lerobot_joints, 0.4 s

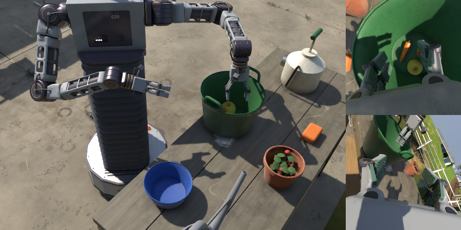R joints 38 15 -58 115 -119 47 -52, 412 245 292, 7 95 -31, 80 13 58, 84. L joints 118 120 -113 121 -101 81 -6, 386 586 212, 30 -1 -95, -15 -99 -4, 72. Torso joints 467. Camera 1501 167 1271, -69 7 -72, 9 100 2
{"right_j1.pos": 38.1, "right_j2.pos": 14.6, "right_j3.pos": -57.8, "right_j4.pos": 114.9, "right_j5.pos": -119.4, "right_j6.pos": 47.3, "right_j7.pos": -52.4, "right_grip.pos": 75, "left_j1.pos": 118.2, "left_j2.pos": 119.5, "left_j3.pos": -113.0, "left_j4.pos": 121.0, "left_j5.pos": -101.3, "left_j6.pos": 81.0, "left_j7.pos": -5.7, "left_grip.pos": 65, "t1.pos": 467.2}

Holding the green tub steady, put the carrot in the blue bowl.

{"right_j1.pos": 44.0, "right_j2.pos": 11.3, "right_j3.pos": -64.7, "right_j4.pos": 113.2, "right_j5.pos": -121.1, "right_j6.pos": 49.7, "right_j7.pos": -62.0, "right_grip.pos": 65, "left_j1.pos": 116.2, "left_j2.pos": 114.8, "left_j3.pos": -115.7, "left_j4.pos": 114.8, "left_j5.pos": -96.1, "left_j6.pos": 79.4, "left_j7.pos": -21.0, "left_grip.pos": 57, "t1.pos": 467.1}
